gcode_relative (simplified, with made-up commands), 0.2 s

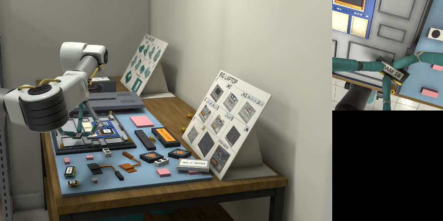R 454 -159 40, 3 11 -99, -29 -95 -11, 20, tips 0 -14 166, 17 8 167, -16 7 167. Base. Camera 255 -1649 553, 31 91 -27, 95 -32 1

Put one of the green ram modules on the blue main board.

G91 G1 X17.6 Y40.8 Z0.1 A-0.1 B-0.3 C5.0 S5.9
